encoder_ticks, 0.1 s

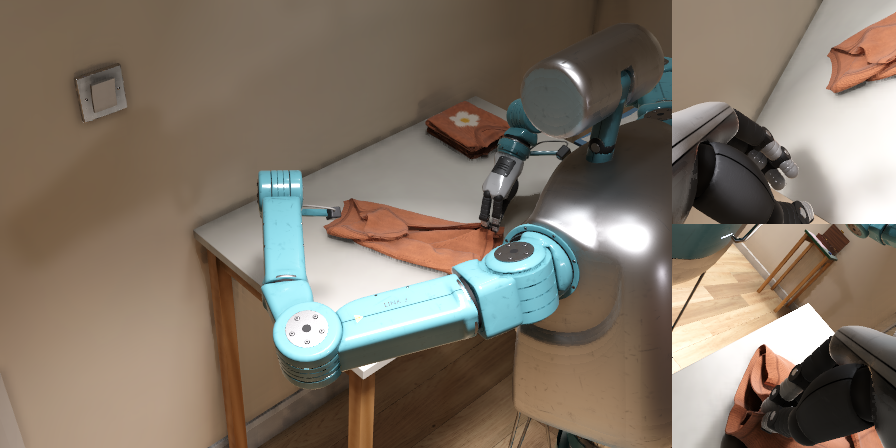R joints 85 69 -83 134 103 -49 -38, 358 -143 53, -1 13 -99, -5 99 13, 0, tips 15 41 125, 22 50 126, 6 50 125. L joints 86 59 -62 107 81 -67 4, 562 234 122, 0 0 -100, -75 66 0, 23, tips 15 -28 124, 21 -66 125, 4 -66 125. Torso joints 180. Base. Camera -287 1110 1097, 51 -61 -60, -77 -64 0
3012,2829,1107,3573,3217,1491,1616,0,15,41,125,22,50,126,6,50,125,3023,2719,1345,3268,2973,1285,2097,23,15,-28,124,21,-66,125,4,-66,125,180,0,0,2048

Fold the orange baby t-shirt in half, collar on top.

3008,2835,1109,3569,3230,1492,1600,0,21,81,101,18,24,110,5,38,117,3023,2718,1345,3268,2972,1284,2097,23,15,-28,124,21,-66,125,4,-66,125,180,0,0,2048
